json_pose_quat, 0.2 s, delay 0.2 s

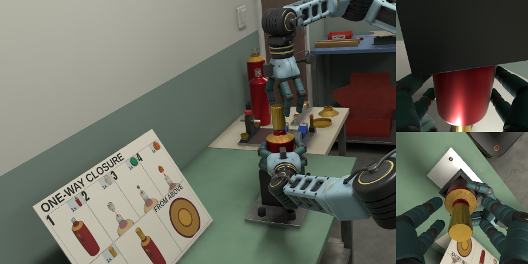R 488 -6 282, 0 0 -100, -64 77 0, 51, tips 19 -34 131, 19 34 131, -19 34 132, -19 -34 132. L 505 12 161, 23 -97 0, 97 23 0, 74, tips 19 46 131, 19 -45 131, -19 -44 131, -19 45 131. Base. Camera 276 1145 673, 35 -87 -35, -94 -33 -14
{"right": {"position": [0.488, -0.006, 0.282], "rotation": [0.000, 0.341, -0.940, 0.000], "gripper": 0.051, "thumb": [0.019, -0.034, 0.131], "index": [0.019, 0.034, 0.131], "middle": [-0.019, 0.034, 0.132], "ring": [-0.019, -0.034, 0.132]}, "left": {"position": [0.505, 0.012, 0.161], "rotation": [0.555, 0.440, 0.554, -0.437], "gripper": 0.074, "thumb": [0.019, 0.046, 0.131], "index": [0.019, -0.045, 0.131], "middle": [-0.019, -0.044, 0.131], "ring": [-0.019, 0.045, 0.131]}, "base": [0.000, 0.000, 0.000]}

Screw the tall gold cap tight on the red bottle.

{"right": {"position": [0.503, -0.013, 0.282], "rotation": [0.002, 0.738, -0.675, -0.001], "gripper": 0.048, "thumb": [0.019, -0.032, 0.131], "index": [0.019, 0.032, 0.131], "middle": [-0.019, 0.032, 0.132], "ring": [-0.019, -0.031, 0.132]}, "left": {"position": [0.502, 0.012, 0.161], "rotation": [0.554, 0.440, 0.553, -0.440], "gripper": 0.059, "thumb": [0.019, 0.018, 0.127], "index": [0.019, -0.004, 0.122], "middle": [-0.019, -0.002, 0.121], "ring": [-0.019, 0.003, 0.122]}}
